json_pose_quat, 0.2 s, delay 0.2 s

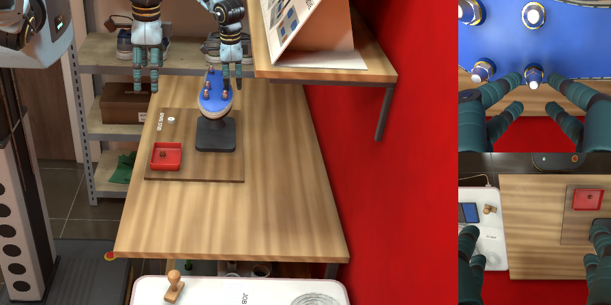R 360 -200 418, 0 0 -100, 0 100 0, 112, tips 19 -66 131, 19 66 131, -19 66 131, -19 -66 131. L 569 126 238, 10 0 -100, 2 100 1, 25, tips 19 21 131, 19 -21 131, -19 -20 131, -19 20 131. Base. Camera 496 -1264 940, 4 82 -57, 100 -2 5
{"right": {"position": [0.360, -0.200, 0.418], "rotation": [0.001, 0.000, -1.000, -0.001], "gripper": 0.112, "thumb": [0.019, -0.066, 0.131], "index": [0.019, 0.066, 0.131], "middle": [-0.019, 0.066, 0.131], "ring": [-0.019, -0.066, 0.131]}, "left": {"position": [0.569, 0.126, 0.238], "rotation": [0.050, 0.012, 0.999, 0.002], "gripper": 0.025, "thumb": [0.019, 0.021, 0.131], "index": [0.019, -0.021, 0.131], "middle": [-0.019, -0.020, 0.131], "ring": [-0.019, 0.020, 0.131]}, "base": [0.000, 0.000, 0.000]}

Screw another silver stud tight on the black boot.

{"right": {"position": [0.359, -0.200, 0.418], "rotation": [0.000, 0.000, -1.000, -0.001]}, "left": {"position": [0.570, 0.125, 0.237], "gripper": 0.021, "thumb": [0.019, 0.016, 0.131], "index": [0.019, -0.018, 0.131], "middle": [-0.019, -0.018, 0.131], "ring": [-0.019, 0.018, 0.131]}}
